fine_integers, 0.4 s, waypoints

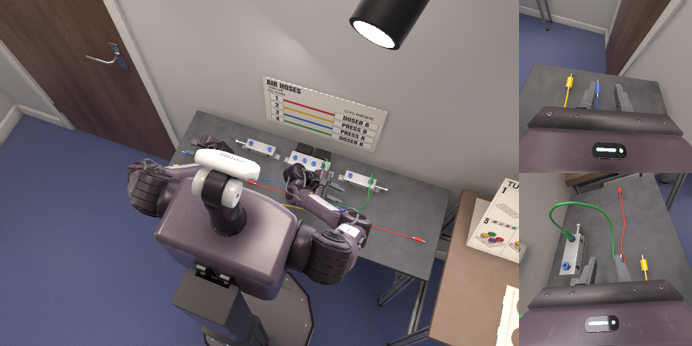R 456 -184 77, 16 -77 -62, -98 -7 -17, 33. L 447 422 69, 14 80 -58, 98 -4 18, 33. Base. Camera -203 -240 1642, 37 21 -90, 38 -92 -6
45585,-18417,7661,17303,-17551,10108,3253,44734,42199,6870,-16622,-17505,-10413,3349,0,0,0

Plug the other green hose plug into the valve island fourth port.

45426,-18215,6035,16554,-16247,8669,3253,44433,43272,5906,-16253,-16603,-8466,3349,2,7,2
